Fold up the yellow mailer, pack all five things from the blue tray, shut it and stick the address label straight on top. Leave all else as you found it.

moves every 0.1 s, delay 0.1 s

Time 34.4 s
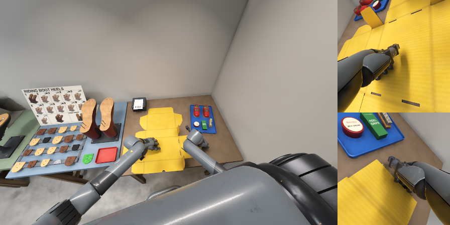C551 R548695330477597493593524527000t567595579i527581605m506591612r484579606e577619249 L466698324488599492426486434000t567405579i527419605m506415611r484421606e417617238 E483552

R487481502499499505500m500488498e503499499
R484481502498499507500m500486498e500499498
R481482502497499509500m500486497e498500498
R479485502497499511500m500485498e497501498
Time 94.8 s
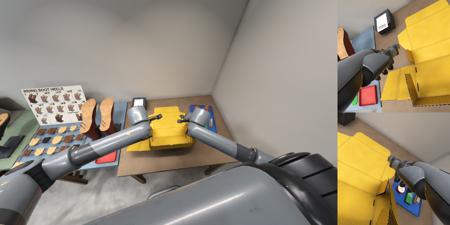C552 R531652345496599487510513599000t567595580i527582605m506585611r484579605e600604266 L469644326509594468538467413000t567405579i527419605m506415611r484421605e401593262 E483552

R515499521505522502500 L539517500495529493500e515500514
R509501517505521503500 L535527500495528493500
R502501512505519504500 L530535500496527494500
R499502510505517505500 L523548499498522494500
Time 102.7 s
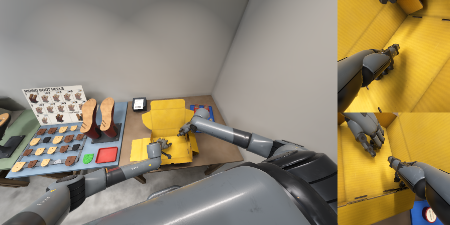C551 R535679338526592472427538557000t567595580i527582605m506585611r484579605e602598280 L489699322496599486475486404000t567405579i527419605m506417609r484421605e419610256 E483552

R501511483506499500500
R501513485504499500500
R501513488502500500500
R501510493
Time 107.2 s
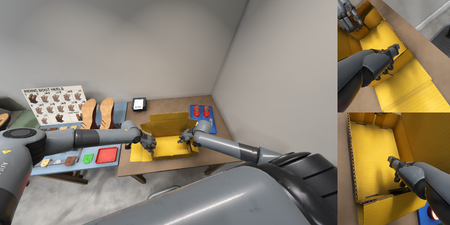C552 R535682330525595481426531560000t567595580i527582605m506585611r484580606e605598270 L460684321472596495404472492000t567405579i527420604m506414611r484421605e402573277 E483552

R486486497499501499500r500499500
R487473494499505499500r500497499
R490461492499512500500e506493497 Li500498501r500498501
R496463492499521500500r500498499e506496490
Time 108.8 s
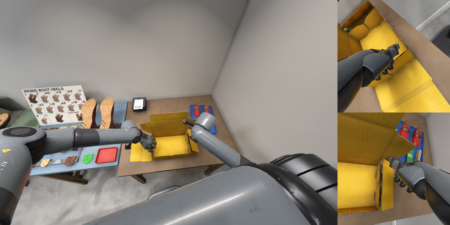C552 R538658325478591465546541579000t567595580i527582605m506585611r484579606e594610251 L460683321473596495404472492000t567405579i527419605m506415611r484421606e402572278 E483552

R520504512498532501500
R521507513499531501500
R521509512499529501500
R513506508499518501500 Lr500499501
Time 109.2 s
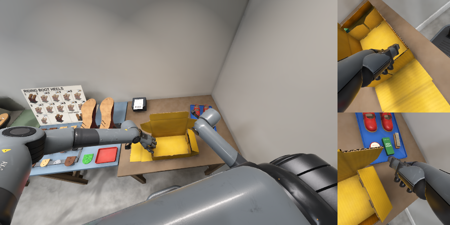C552 R548660331460589479579545542000t567595580i527582605m506585611r484579606e586616249 L460683321473596495404472492000t567405579i527419605m506415611r484421605e402572278 E483552

hold
hold
Lr500499501
Li500498502
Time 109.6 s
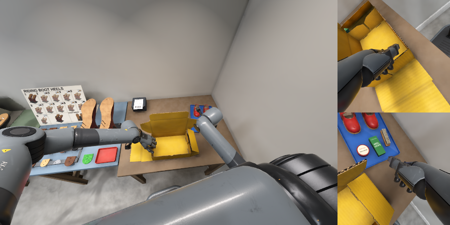C552 R550660333458589483582546533000t567595580i527582605m506585611r484579606e585616249 L460683321473596495404472492000t567405579i527419605m506415611r484421605e402572278 E483552

hold
R499500500
R499499499 Lr500499501
Li500499500
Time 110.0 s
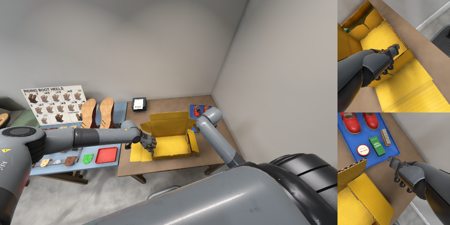C552 R550660332458589483582546534000t567595580i527582605m506585611r484579606e585616248 L460683321473596495404472492000t567405579i527419606m506415611r484421606e402572278 E483552

R500500499
R500500500
hold
hold
L498506498
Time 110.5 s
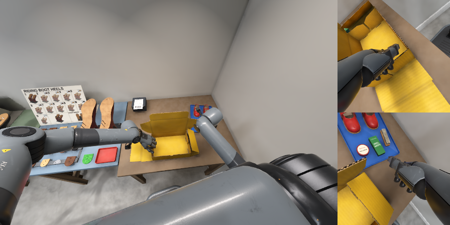C552 R550660332458589483582546534000t567595580i527582605m506585611r484579606e585616248 L460683321473596495404472492000t567405579i527419605m506415611r484421606e402572278 E483552

L498507498
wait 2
Li500498501
Rt507491506i500502506m500501501
Rt512465523i500510516m500504505r500502504
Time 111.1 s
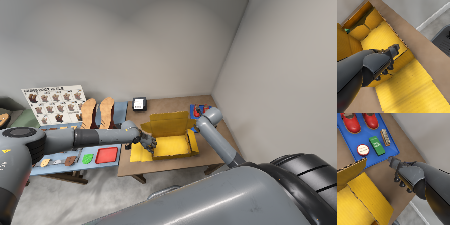C552 R550660332458589483582546534000t567595580i527582605m506585611r484579606e585616248 L460683322473596496404473492000t567405579i527419605m506415611r484422605e402572278 E483552

Rt496434539i501520517m500514511r499512511
Rt459414538i502520510m500516511r498521513
Rt446428521m500515507r498519510 Lr500497501
Rt456459505m500509503r499514504
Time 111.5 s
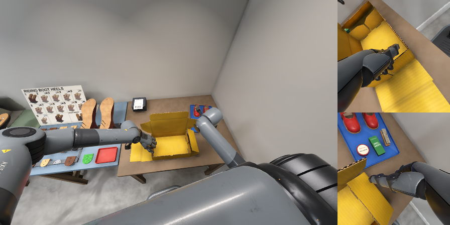C552 R550660332458589483582546534067t553519624i529605624m506600623r483597619e585616248 L460683322473596496404473492000t567405579i527419605m506415611r484422605e402572278 E483552

Rt480478496
Rt489490497r500503500
Rr500501500
hold
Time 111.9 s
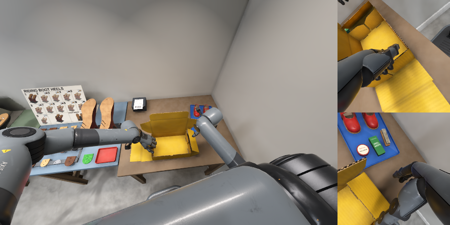C551 R550660332458589483582546534096t519488622i529606623m506607625r482607621e585616248 L460683322473596496404473492000t567405579i527419605m506415611r484421605e402572278 E483552

hold
R514514500508502503500t500503501i500498501m500497500r500497500
R529527500517504505500t500508502i499492501m500492500r501492500e513486457
R536531498520504506500t500511502i499489501m500488500r501488500 Lr500497502
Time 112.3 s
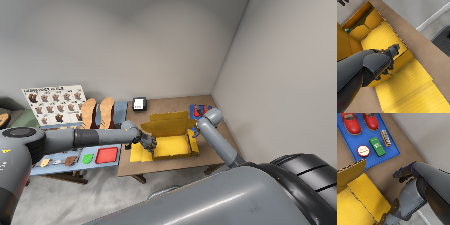C552 R554664332455589491582545536096t517488622i529605624m506605625r482605621e588613239 L460683321474596496404473492000t567405579i527419605m506415611r484421605e402572278 E483552

R532530498519503506500t500511501i499489500m500488500r501488500 Li500498501
R513530497511502505500t500512500i499489500m500488500r501488500
R493529497503502505500t500510500i499488500m500488500r501488500
R481524498500501505500t499510500i499489500m500488500r501489500
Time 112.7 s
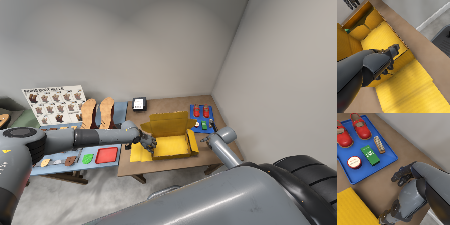C551 R562677332447584510579544542069t517503624i527589625m506590625r484589621e586611229 L460683322473596496404473492000t567405579i527419604m506415611r484421606e401572278 E483552

R476515498500501504500t499504500i500495500m500495500r500495500 Lr500498501
R473506497500501503500t500503500i500497500m500496500r500497500 Li500498502
R473498497500502503500t500502500
R472493497501502502500t500503500e491503496
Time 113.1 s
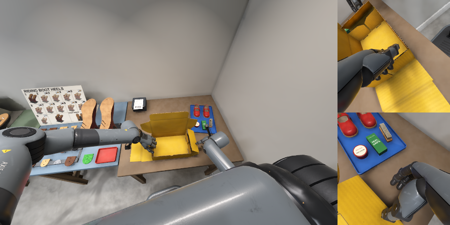C551 R551682330442581511577549541054t517510624i527581625m506581625r484581621e581614228 L460683322473596496404473492000t567405579i527419605m506415611r484421606e401572278 E483552

R472492496501501501500t500503500
R473495496501501501500i500497500m500499500 Li500498501r500498501
R473498497502501501500t500507499i500495499m500497499
R475503497503501498500t500501500i500499500m500501500
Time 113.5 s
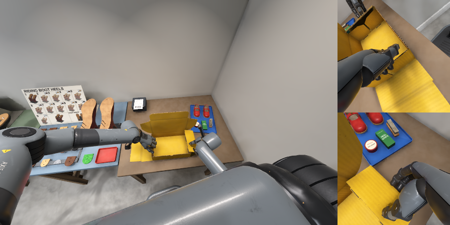C551 R540679329441580514577550540050t517513624i527580625m506580625r484581621e575615226 L460683322473596496404473492000t567405579i527419605m506415611r484421606e401572278 E483552

R480506498505501494500t500499500i500501500m500501500
R484508499508501489500i500502500e497501501
R488510499511501485500i500501500e501501503
R493511499512500483500e495502501
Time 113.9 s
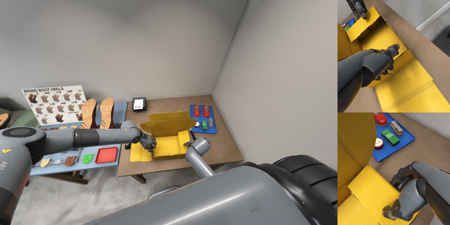C551 R532682328452585523583535543050t517514624i527580624m506580624r484581621e573616226 L460683322473596496404473492000t567405579i527419605m506415611r484421606e402572278 E483552

R495511499511500484500
R496508500506500491500
R498503500502500497500
R500501501
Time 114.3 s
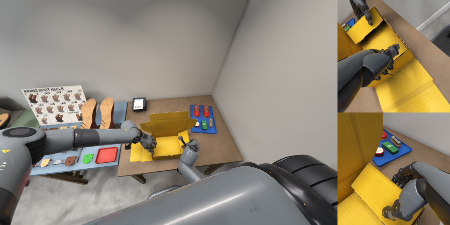C551 R531685328468588534588514546051t517513624i527581625m506580624r484581621e570617226 L460683322473596496404473492000t567405579i527419605m506415611r484421605e402572278 E483552

Ri500498501 Li500498500
R500501501
Ri500498500
Ri500497500
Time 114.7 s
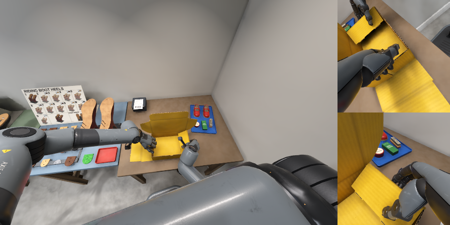C551 R531685327468588535588514546051t517513624i527581625m506580624r484581621e570617226 L460683322473596496404473492000t567405579i527419604m506415611r484421605e401572278 E483552

R499503500501500498500i500500499m500495500r500495500e503500503
R498507498503500494500e503502506
R498511497503501493500m500495500r500495500e501502507 Li500499501r500498502
R500512498502502496500m500495500r500495500e501502507 Li500499502
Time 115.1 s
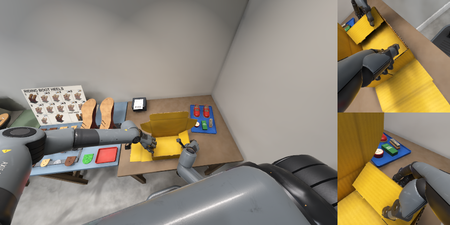C551 R531688326474589538589506546049t517513624i527582624m506575624r485576621e570617228 L460683322473596496404473492000t567405579i527419604m506415611r484421606e401572278 E483552

R501511499501503499500m500495500r500495500e501501505
R502510498500504500500t501515498i499492500m500497499r500498500e499502502
R502508498499504500500t502530493i499484498m500495498 Lr500498501
R502506498499503500500t503539488i498479496m500492497
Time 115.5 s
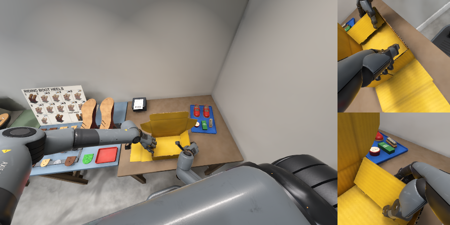C551 R532691326477589540591505542038t518520623i526577624m506571624r485572621e570618229 L460683322473596496404473492000t567405579i527419605m506415611r484422606e401572278 E483552

R502504499500503500500t502527491i499482496
R502503498500504500500t501517494i498477494m500488498r500497500
R502502498500504500500t501512496i498477493m500489498r501491500 Li500498501r500497501
R502502497499504500500t501514495m500489498r501490500e502500502
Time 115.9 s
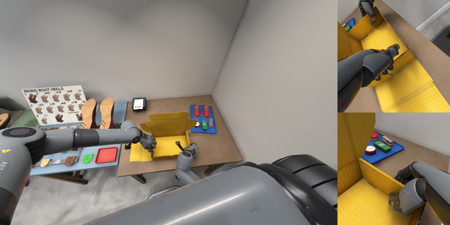C552 R533692325479589541593505536005t518543618i525566623m506563622r485571621e569618229 L460683322473596496404473492000t567405579i527419605m506415611r484422606e401572278 E483552

R502502497499503500500t501517493i498477492m500489497r501491500e505500504
R502502498499503500500t501519492e505500504 Li500498501
R503501497499504500500t501521490m500489496r500496500e503500502
R503501497499504500500t502523490i498478491m500489496r500497500
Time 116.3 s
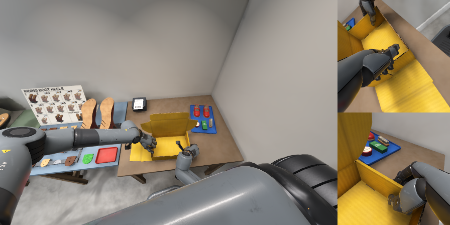C552 R534692324482589542595505531004t518540620i525562624m506559623r486560621e570618230 L460683322473596496404473492000t567405579i527419605m506415611r484421606e402572278 E483552

R503500498500504500500m500488495r500497500
R504500498500503500500t502524489
R504499498499503500500
hold
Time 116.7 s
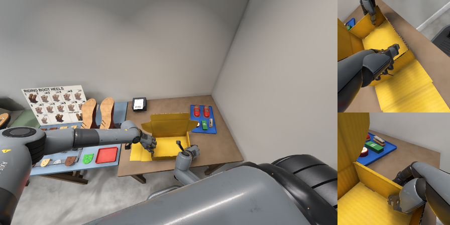C552 R534691323483589543597506526004t517539621i525561623m506558624r487557621e569618229 L460683322473596496404473492000t567405579i527419605m506415611r484421606e402572278 E483552

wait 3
Rt502526488i499481492m500488494r500499500
hold
Li500498500
hold
R503501501t501519492i499487495m500489494 L499494498
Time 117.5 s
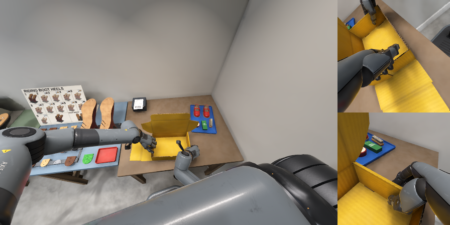C552 R535691323484589543597506525004t517539621i525560624m506558624r487556621e569618229 L460683322473596496404473492000t567405579i527419605m506415611r484421606e402572278 E483552

Rt500513495i500491496m500491495 L500472499499500502500
R501502501t499508498i500493498m500492496r500498499 L514459506503499499500i500500501r500501500
Rt499506498i500494498m500493496 L535465512506498496500i500501500r500502499
Rt499505499i500494498m500494497r500499499 L544477514507498495500i500502500
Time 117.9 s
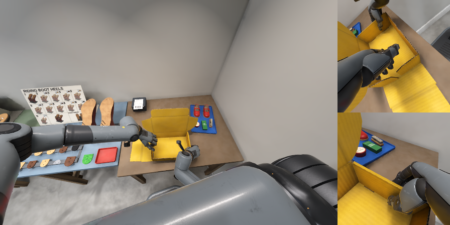C552 R535692323484589543597505525005t517537622i525560624m506558623r487556621e569618229 L467670324475597499404476489000t567405579i527418605m506415611r484420606e399566278 E483552

Rt500505499i500495499m500495498 L541488513506498496500e514503510
Rt500505499i500496499m500496499 L535494512505498497500
Rt500507498m500496499 L532496512505499497500
Rt500507498 L536501514506499497500
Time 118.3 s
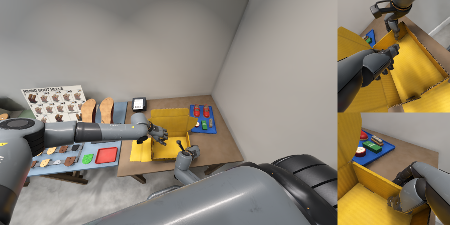C552 R535692323484589543597505525006t516536623i525560624m506557623r487555620e569618229 L483666329480598507403481485000t567405579i527419605m506415611r484421606e406568282 E483552

Rt500506498 L545510518507500499500
L554517518507500500500
L558518515507500500500
L559516511505501500500e553522506
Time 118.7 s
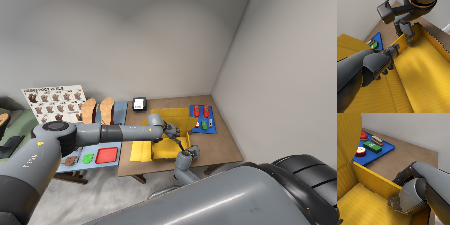C552 R535692323484589543597505525006t516536622i525560623m506557624r487555620e569618229 L502671336481597514403483483000t567405579i527419605m506415611r484421606e418576285 E483552

L559511508503501500500e557515505
L547506505e546509502
L522502502
Rm500497499 L504501501
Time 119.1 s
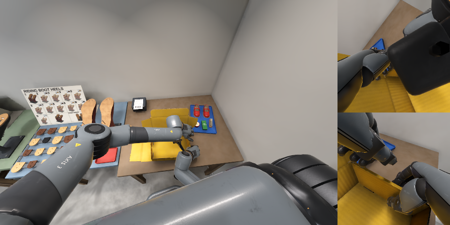C552 R535692323484589543597506525006t516536623i525559623m506556623r487555620e568618229 L524675339480596518403483483000t567405579i527419605m506415611r484421606e441584288 E483552

hold
hold
hold
hold
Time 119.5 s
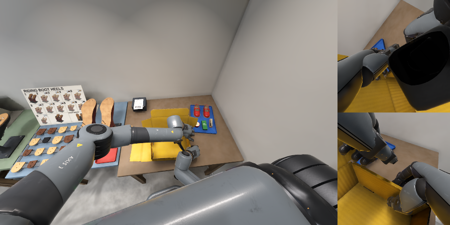C552 R535692323484589543597505525006t516536622i525559623m506557624r487555620e569618229 L524675339481596518403484483000t567405579i527419605m506415611r484421606e442584287 E483552

L500500499
hold
Rt500506499i500498500
hold
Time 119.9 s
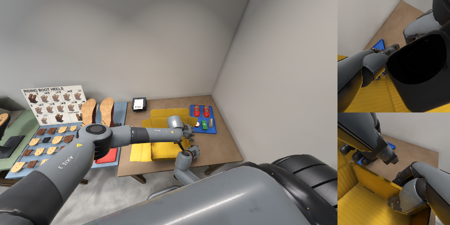C552 R535692323484589543597505525006t516536622i525559623m506557624r487555620e569618229 L524675339481596518403484483000t567405579i527419605m506415611r484421606e441584287 E483552

hold
L502503495500502500500
Rt501507498i500496499m500496499 L503507490500504500500
L502509492
L501510498
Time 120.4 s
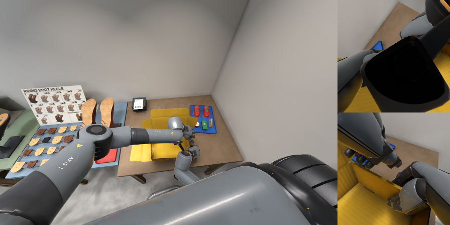C552 R535692323484589543597505525006t517536623i525559624m506557624r487555620e569618229 L525677337482596519402484487000t567405579i527419605m506415611r484421606e442585287 E483552

L499510500
R500502501 L497508500
R500503500 L496507500
R500504500 L495509500
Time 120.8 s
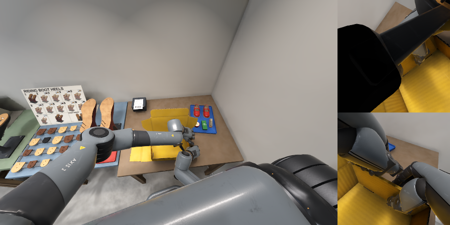C552 R535692323484589543597505525005t517536623i525559624m506556624r487555620e569618229 L525680336482597519402485487000t567405579i527419605m506415610r484421606e442586286 E483552

R500504501 L495509500m500500502
R500504501 L495509500
L495509500m500499503
Li500499500
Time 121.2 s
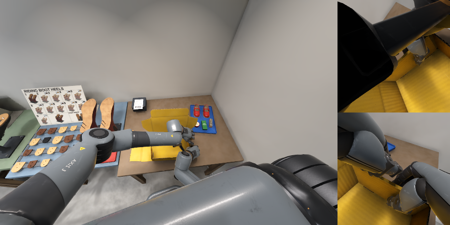C551 R535692323484589543597505525005t517536623i525559624m506556624r487555620e569619230 L525681337484597520402486487000t567405579i527420604m506416609r484421606e442587286 E483552

L494509500m500499504
hold
hold
R500505501 L494511500i500499501m500499505
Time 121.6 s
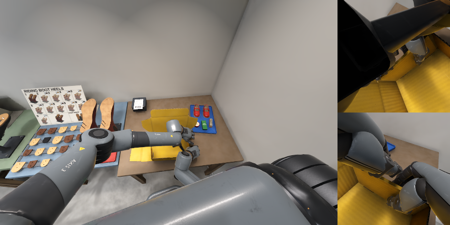C551 R535692323484589543597505525005t517536623i525559624m506556624r487555620e568619230 L525681337484597520402487487000t567405579i527419604m506415609r484421606e442587286 E483552

L493513500
R500506501 L492514500
R500507501 L492515500m500498506
L492515500
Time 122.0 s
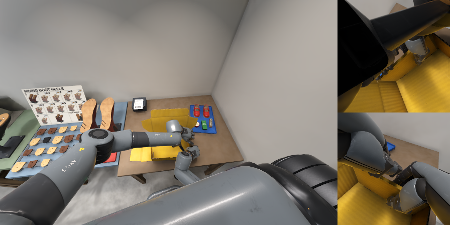C551 R535693324484589543597505525005t517536623i525559624m506556624r487555620e568619230 L525681337485597520402488487000t567405579i527419604m506416609r484421606e442588286 E483552

R500506501t499507498i500497499 L492516500
hold
Lm500497507
hold
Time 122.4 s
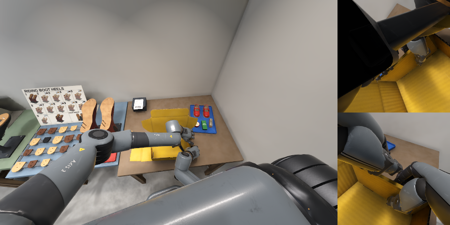C551 R535694324484589543597505525005t517536623i525559624m506556624r487555620e568619231 L525681338486597521401489487000t567405579i527419604m506416609r484421606e442588286 E483552

Lm500496507
Lm500496507
hold
Lm500495507
